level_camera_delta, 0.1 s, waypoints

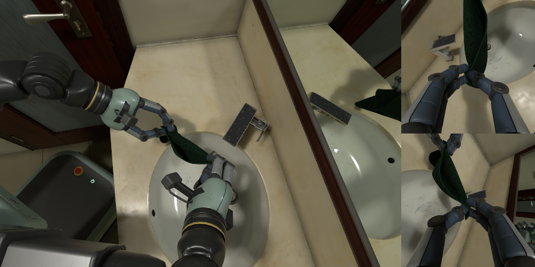R 52 433 94, 17 67 72, 54 -68 50, 0, tips 0 -5 146, 12 4 147, -12 4 147. L -58 486 191, 73 68 -9, -51 44 -74, 0, tips 0 7 147, 12 -7 148, -12 -5 147. Camera 1451, 6 94 35, 100 -6 0

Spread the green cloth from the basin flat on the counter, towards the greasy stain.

R502501505505529515500t500527483i500477487m500477487 L493452518524487500500t500470481i500525486m500523488
